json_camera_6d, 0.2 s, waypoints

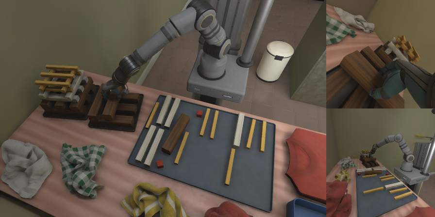R -225 -45 912, 3 60 80, -99 -9 11, 37, tips 13 15 105, 18 64 105, 3 64 106. Base. Camera 790, -3 -60 -80
{"arm": {"position": [-0.225, -0.045, 0.912], "rotation": [-0.134, 0.792, -0.596, -0.990, -0.089, 0.105], "gripper": 0.037, "thumb": [0.013, 0.015, 0.105], "index": [0.018, 0.064, 0.105], "middle": [0.003, 0.064, 0.106]}, "base": [0.000, 0.000, 0.000]}

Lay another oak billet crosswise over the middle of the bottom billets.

{"arm": {"position": [-0.225, -0.044, 0.914], "rotation": [-0.130, 0.792, -0.596, -0.991, -0.086, 0.103], "gripper": 0.022, "thumb": [0.014, 0.037, 0.100], "index": [0.017, 0.052, 0.103], "middle": [0.004, 0.056, 0.104]}, "base": [0.000, 0.000, 0.000]}
